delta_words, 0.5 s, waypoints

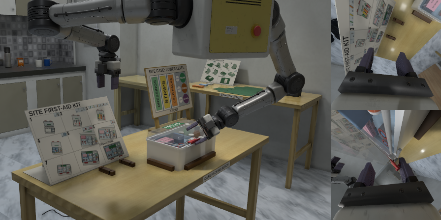R 135 442 1411, -86 46 -24, 51 76 -39, 61. L -233 240 1424, 0 100 0, 90 0 -45, 57. Base. Camera 588, 1 23 97, 100 -3 0

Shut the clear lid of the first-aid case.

R right 1 down 6 near 1 close 1 L right 0 B500500500
